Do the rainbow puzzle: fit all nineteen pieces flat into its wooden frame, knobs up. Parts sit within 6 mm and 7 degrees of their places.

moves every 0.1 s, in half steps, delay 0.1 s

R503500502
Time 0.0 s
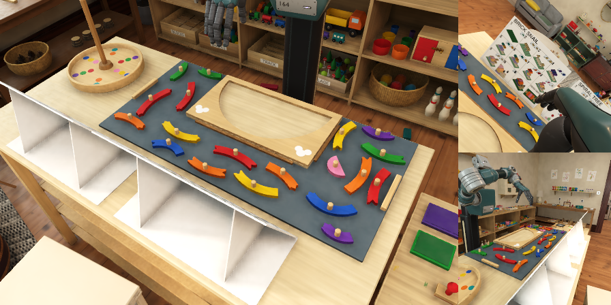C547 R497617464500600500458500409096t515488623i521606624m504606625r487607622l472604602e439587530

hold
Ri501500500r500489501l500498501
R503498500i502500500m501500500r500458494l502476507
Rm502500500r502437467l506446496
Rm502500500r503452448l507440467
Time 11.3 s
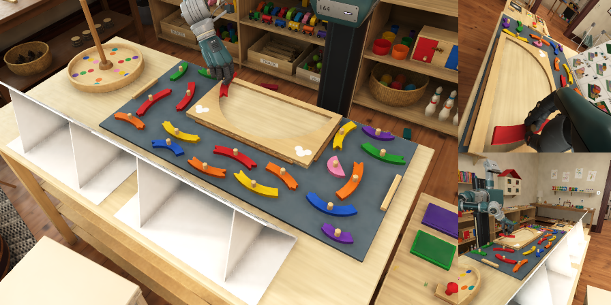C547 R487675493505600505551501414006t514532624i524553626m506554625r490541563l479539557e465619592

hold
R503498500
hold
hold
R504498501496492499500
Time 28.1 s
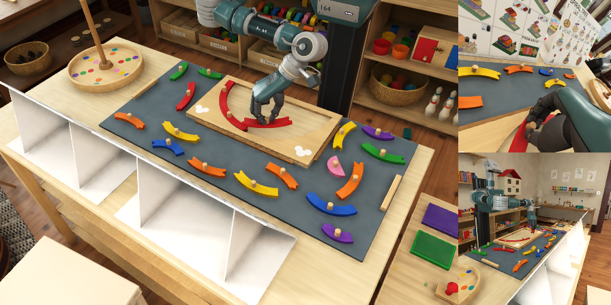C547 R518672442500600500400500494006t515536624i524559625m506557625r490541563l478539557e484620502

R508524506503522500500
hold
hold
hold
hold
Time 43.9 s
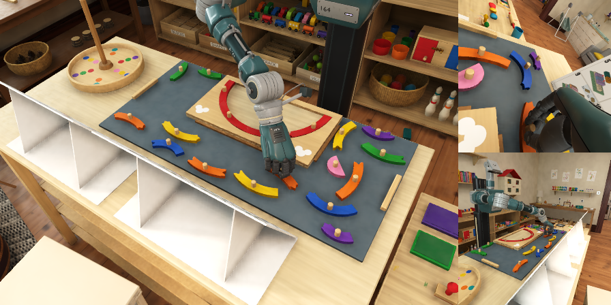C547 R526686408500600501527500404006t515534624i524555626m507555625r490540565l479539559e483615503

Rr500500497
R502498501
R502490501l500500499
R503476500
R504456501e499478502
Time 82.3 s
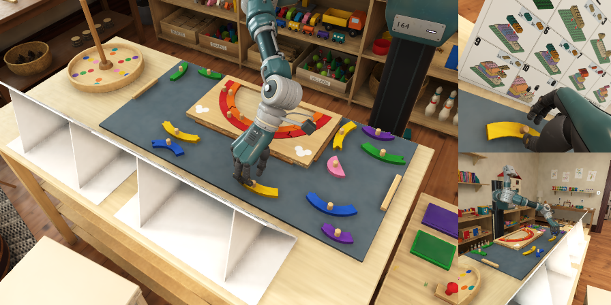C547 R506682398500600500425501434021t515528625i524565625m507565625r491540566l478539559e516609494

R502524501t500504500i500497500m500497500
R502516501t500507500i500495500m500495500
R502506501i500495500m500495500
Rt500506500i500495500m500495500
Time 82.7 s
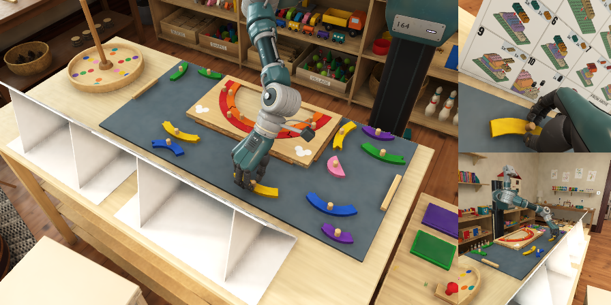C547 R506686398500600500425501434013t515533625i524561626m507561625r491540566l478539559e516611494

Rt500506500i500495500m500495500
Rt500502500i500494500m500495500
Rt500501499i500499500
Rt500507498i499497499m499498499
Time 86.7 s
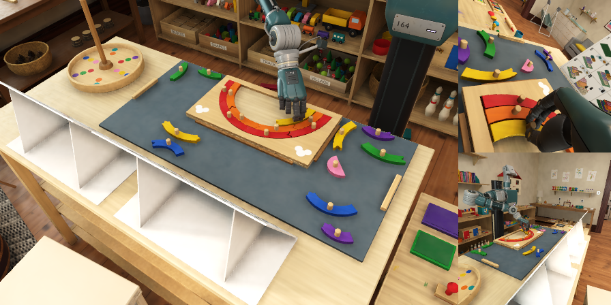C547 R540684458506600493509493401005t515537624i524558626m506556625r490541562l479539556e515614562

R507498500
R507498500500498500500
R506500499500498500500
hold
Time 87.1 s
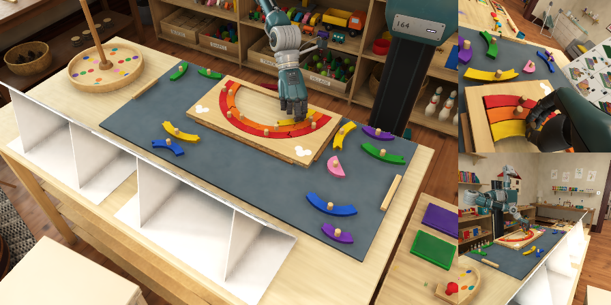C547 R541684458506600493511493401005t515537624i524558626m506556625r490541562l479539556e515614561

hold
hold
R503500500t500502500i500498499m500499500
R503502500t499500500i500499500m500499500
Rt500499500i500501500m500501500
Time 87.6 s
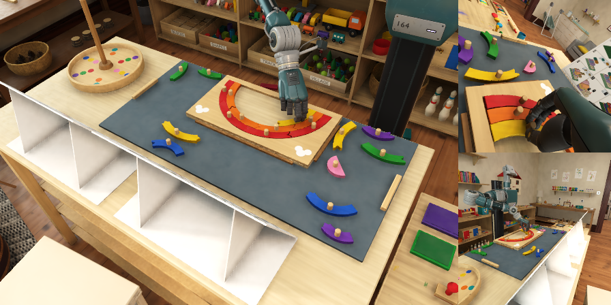C547 R541684457506600493511493401005t515537625i524558626m506557625r490541562l479539556e515614561

R503500502t500499500i500502500m500502500
R503494502t501498500i500503500m500503500
R503484500t500497500i499503500m500504500
R503468500t500493500i499506500m500508500r500500501l500500501
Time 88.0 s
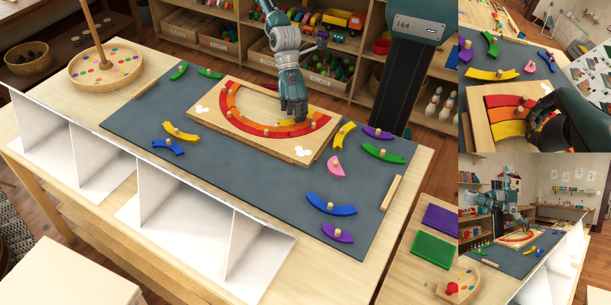C547 R541684458506600493511493401010t515535625i524561626m506559625r490541562l479539556e515614561

R500458500i500504499m500506500r500500502l500500502
R488462499500502500500t501496500m500503500
R468474496502504501500r500500502l500500502
R435484494502510501500
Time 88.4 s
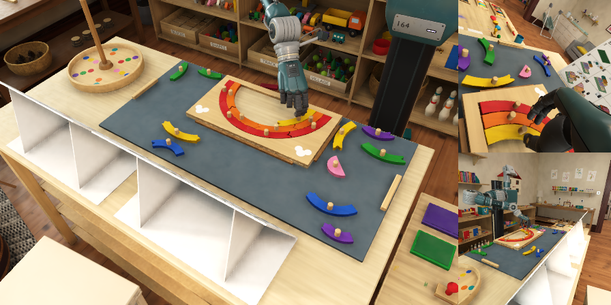C547 R539676457506600493511493401021t515529625i524565625m506565625r490541564l479539558e516613563

R402490492502514501500r500499501
R382494492503516502500i500499500
R376498490503518502500
R374498489503520502500e491488476
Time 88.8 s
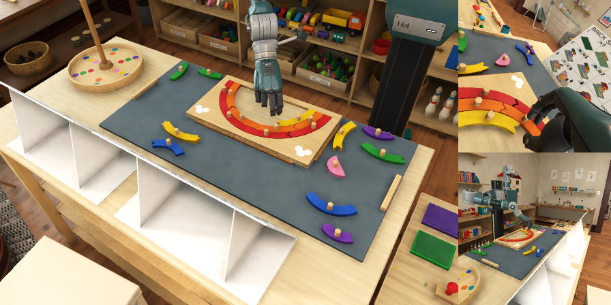C547 R520674456505600495502494400021t515529625i524565625m506565625r490540566l479539559e516613563

R371498489503520502500e489484467
R371498489504518505500
R371498489504518505500
R373498490503520502500
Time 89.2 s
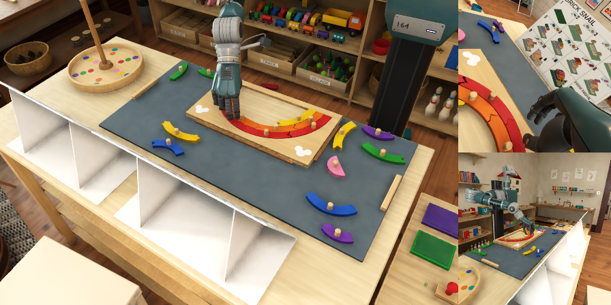C547 R491674453503600497488497401021t515529625i524564625m506565625r490540566l479539559e513610556

R373500490503520502500
R380502491503518502500
R392508492503516502500
R422522494503512502500e492510437
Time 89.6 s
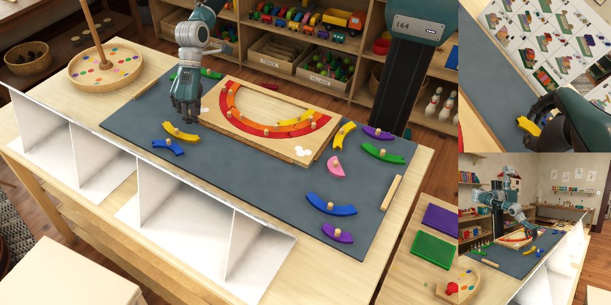C547 R463675450502600499474499403021t515529625i524564625m506565625r490540566l479539559e510610543

R455534497502508504500e493514452
R481524499500504503500
R497508500
hold
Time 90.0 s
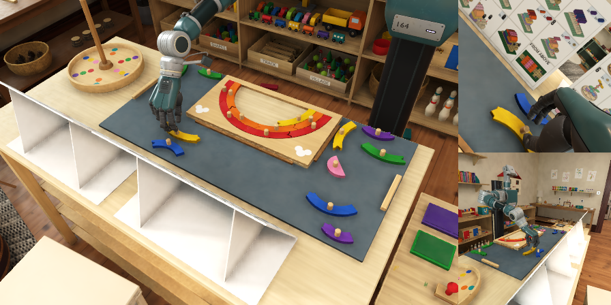C547 R451680449501600500468500405021t515529625i524564625m506565625r490540566l479539559e509612533

hold
hold
R503510502
R503520502
R503524500
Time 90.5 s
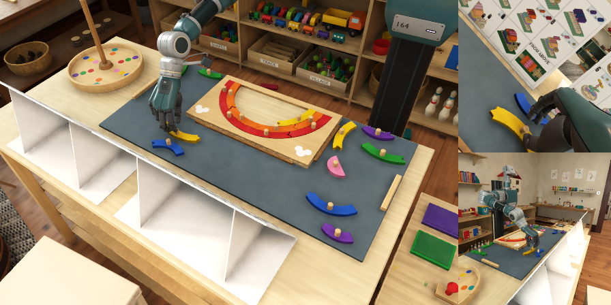C547 R451682449501600500468500405021t515529625i524564625m506565625r490540566l479539559e509613533

R503522500t500504500i500497500m500497500
R503514502t500506500i500495500m500495500
R503506502t500506500i500495500m500495500
R504500501t500506500i500495500m500495500
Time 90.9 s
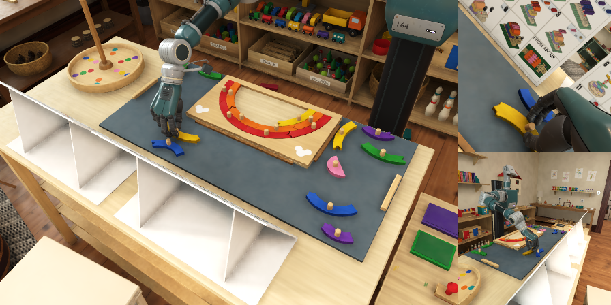C547 R451686449501600500468500405013t515533625i524561625m506561625r490540566l479539559e508615532

Rt500506500i500495500m500495500
Rt500501500i500494500m500495500
Rt500500499i499499500m500495500
Rt500503499i499498499m500499500
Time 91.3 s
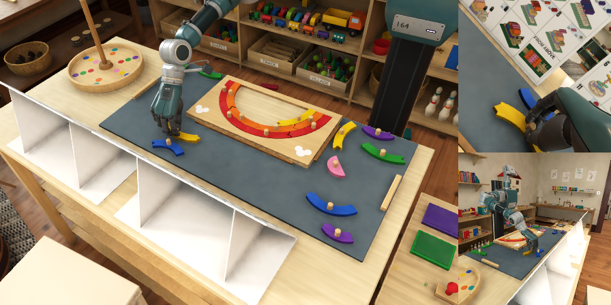C547 R451686449501600500468500405006t515535625i525557626m506556626r490540566l479539559e509615532

Rt500509498i499497499m500500499r500500499l500500499
Rr500500498l500500498
hold
R503498500m500498499r500501498
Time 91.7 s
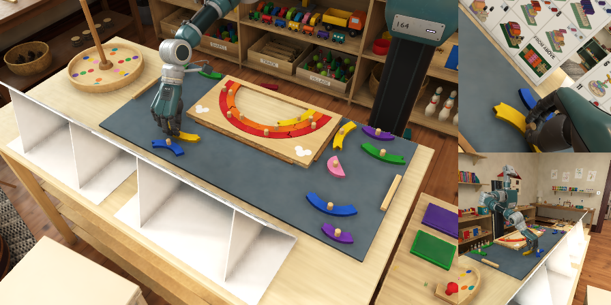C547 R451686449501600500468500405005t514536625i524557626m506556625r490540564l478539558e508615532

R503490500
R504476501
R504456501
R506442502t502505498l500500499
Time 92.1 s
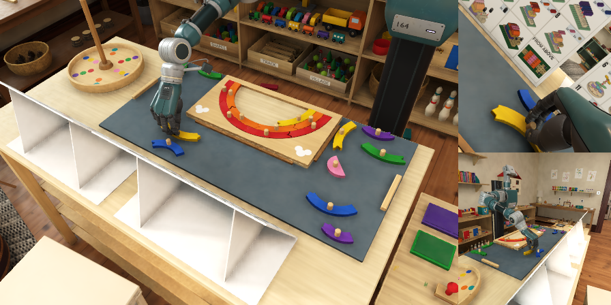C547 R451683449501600500468500405005t514537625i524557626m506556625r490541563l478539557e509613534

R519446501e502474514
R538458506
R568470513500502500500
R597482520500504500500
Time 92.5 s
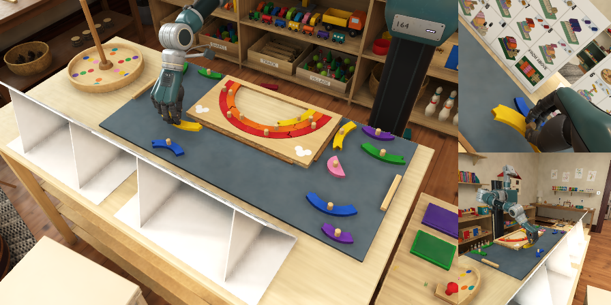C547 R456673450500600500468500405005t515537625i524557626m506556625r490541563l478539557e510608542

R618492523
R625496523498502499500
R628498522498504499500
R628500522
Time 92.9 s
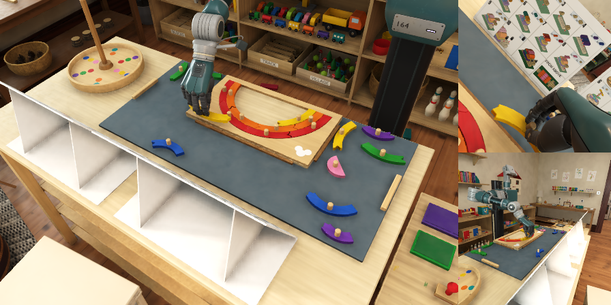C547 R481671455500600499465499406005t515537625i524557626m506556625r490541563l478539557e514610558

R623500522500504497500
R610502519
R579514514
R550526507500500500500
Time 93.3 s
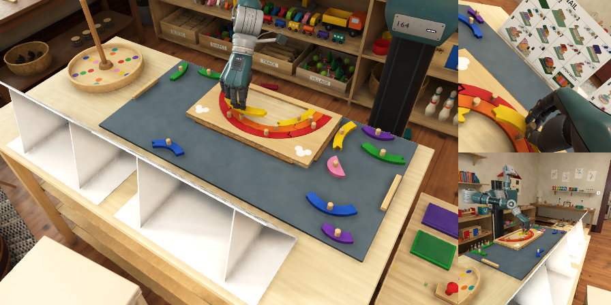C547 R505672460500600499463499407005t515537625i524557626m506556625r490541563l478539557e517613566

R525520503
R510506503
hold
hold
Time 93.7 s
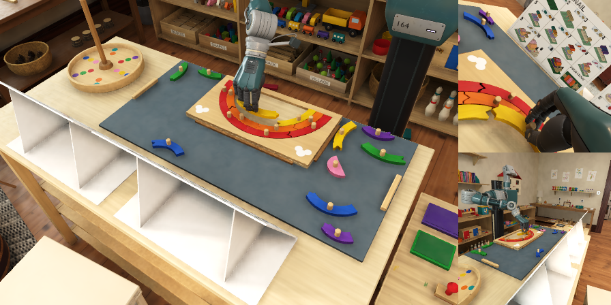C547 R509675461500600499463499407005t515537625i524557626m506556625r491541563l478539557e517613566

R502508501494508498500
R502518504488514496500
R502524507491510498500
R503522502497504500500
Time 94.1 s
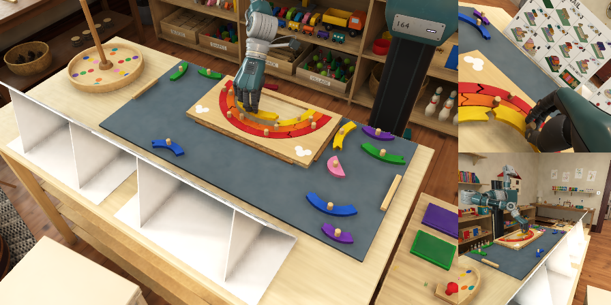C547 R509678461502600493457495410005t515537625i524557626m506556625r490541563l478539557e518614568

R503522500
R503520500
R503516500
R504510498500498500500
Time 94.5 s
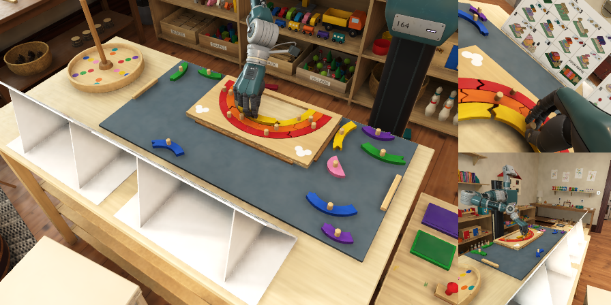C547 R509683461502600493456495410005t515537625i524557626m506556625r490541563l478539557e518615567

R505504496500494500500
R506500495500492500500
R505498494499492502500
R505498494499494502500
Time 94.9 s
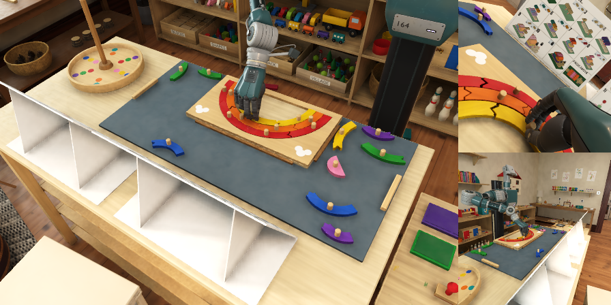C547 R510684460502600493459495409005t515537625i524557626m506556625r490541563l478539557e517614566

R504500498500496500500
hold
hold
hold
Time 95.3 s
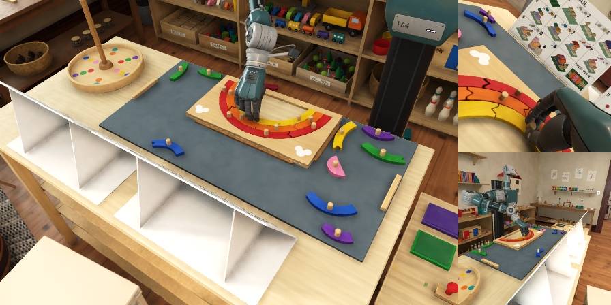C547 R510684460502600493462494408005t515537625i524557626m506556625r490541563l478539557e517614566

R504500501t501503500i500498500m500499500
R503502500t501500500i500499500m500499500
Rt500499500i500501500m500501500
R503500500t500498500i499502500m500502500
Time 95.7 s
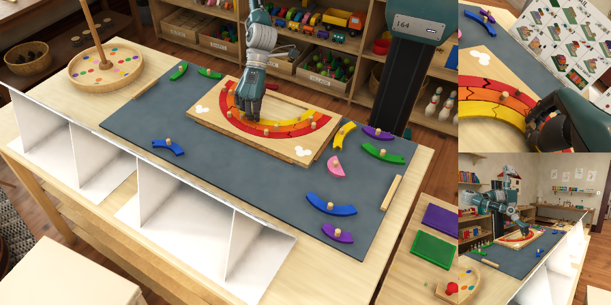C547 R510684460502600493462494408006t515535625i525558627m506556625r490541563l478539557e517614566

R504494501t500498500i500503500m500503500
R504484501t500497500i500503500m500504500
R502468501t500494500i500507499m500508500r500500501l500500501
R503458500m500506500r500500502l500500502
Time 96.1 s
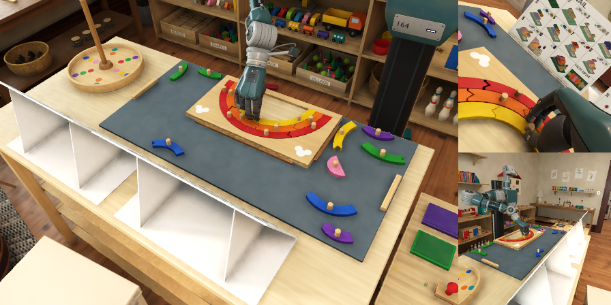C547 R510681460502600493462494408015t515532625i524562626m506561625r491541563l478539557e518614567

R514462491502504501500i500503499
R531472481502508501500r500500502l501500502
R562482464502514501500
R589490454503522500500r500499501e470476423
